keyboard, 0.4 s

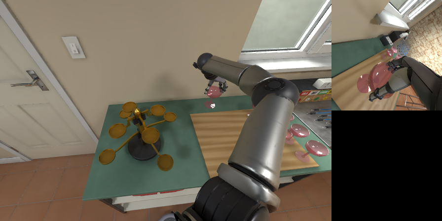R 256 427 558, 1 100 -2, 96 0 28, 78, tips 12 -9 104, 18 84 106, 3 77 106, -10 77 102. Base. Head -37 46. Camera 697, 0 72 69, 100 0 0

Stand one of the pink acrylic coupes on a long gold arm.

> d1 x15 thumb 1 0 0 index -1 1 0 B 0 0 4.2
